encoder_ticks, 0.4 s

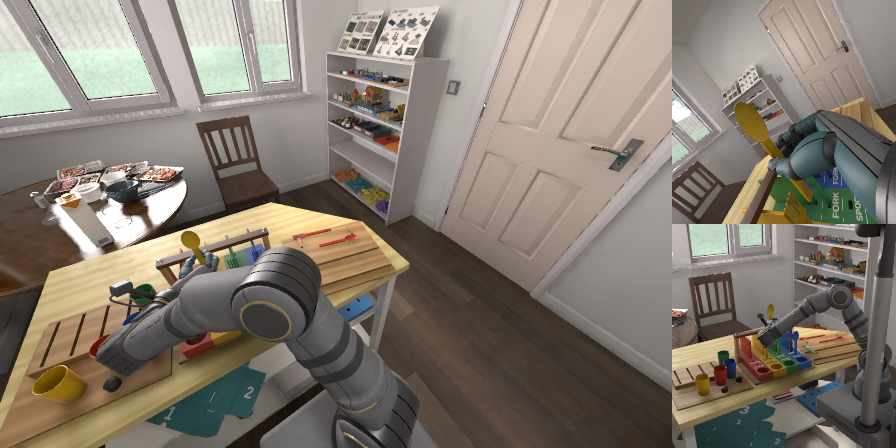R joints -23 28 28 103 86 -96 32, 513 170 244, 98 -12 -14, -12 -99 2, 10, tips 12 30 105, 19 52 106, 4 52 106. Torso joints 477. Base. Head -33 39. Camera 11 113 660, 65 -43 -63, -55 -83 0
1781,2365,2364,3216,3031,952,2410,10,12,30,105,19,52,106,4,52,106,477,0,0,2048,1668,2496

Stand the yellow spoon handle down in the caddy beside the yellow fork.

1765,2375,2367,3238,3020,939,2465,0,12,37,103,19,48,105,4,48,105,477,0,0,2048,1668,2496
